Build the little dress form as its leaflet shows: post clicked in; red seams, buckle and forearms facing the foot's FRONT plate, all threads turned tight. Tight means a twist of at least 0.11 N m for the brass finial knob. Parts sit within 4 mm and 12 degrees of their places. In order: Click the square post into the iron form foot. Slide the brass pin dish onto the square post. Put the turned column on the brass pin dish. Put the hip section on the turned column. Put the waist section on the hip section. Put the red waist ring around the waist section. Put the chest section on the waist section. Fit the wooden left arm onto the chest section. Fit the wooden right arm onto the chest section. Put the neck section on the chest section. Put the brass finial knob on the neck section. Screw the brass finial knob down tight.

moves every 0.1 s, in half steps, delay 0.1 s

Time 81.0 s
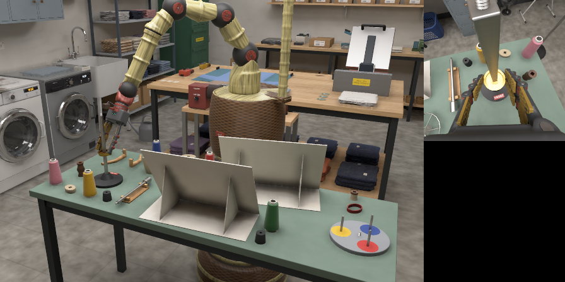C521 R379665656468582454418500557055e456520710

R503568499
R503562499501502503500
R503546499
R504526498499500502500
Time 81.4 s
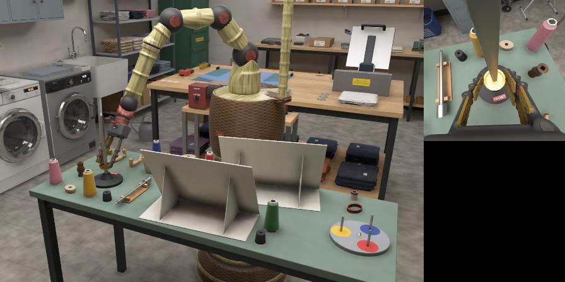C521 R379681656467582454418500558055e453534709

R503514499
R503508499
R503504499
R503500499500500500523
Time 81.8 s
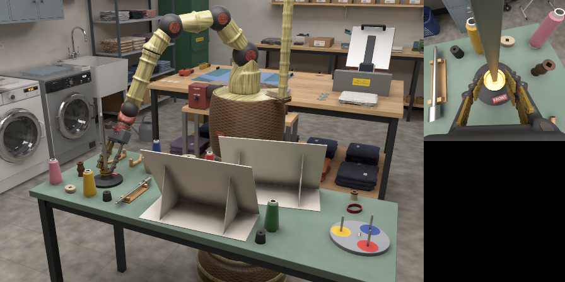C521 R379686656467582454418499558055e452538709

hold
hold
hold
hold
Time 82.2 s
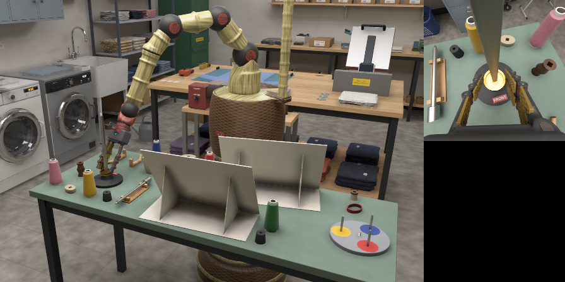C521 R379687656467582454418499558057e452539708

hold
hold
hold
hold
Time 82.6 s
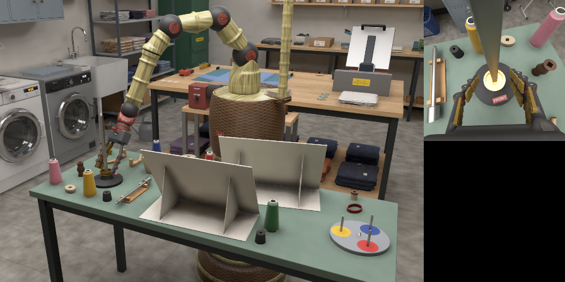C521 R379687656467582454418499558078e452539709

hold
R511478509
R518458520
R525438532
R530426535500500500484
